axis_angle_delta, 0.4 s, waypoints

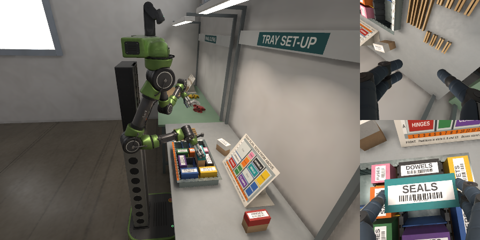R 348 -96 1034, 50 -1 -87, 0 -100 1, 110, tips 0 -63 145, 12 64 146, -12 64 147. L 350 502 1135, 35 -42 -84, -20 84 -50, 59, tips 0 39 145, 12 -38 147, -12 -38 146. Base. Camera 80 -1102 1791, 11 89 -45, 99 -11 2

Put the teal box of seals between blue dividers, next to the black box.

right position: -0.1 0.1 -4.0; rotation: -0.01 1.00 0.00 0.5; gripper: 9.5; thumb: 0.0 2.2 0.2; index: 0.0 -2.0 0.2; middle: 0.0 -1.9 0.2
left position: 0.0 0.0 0.0; rotation: 0.94 0.33 -0.02 0.1; gripper: 6.0; thumb: 0.0 0.0 0.0; index: 0.0 0.0 0.0; middle: 0.0 0.0 0.0
base: 0.0 0.0 0.0
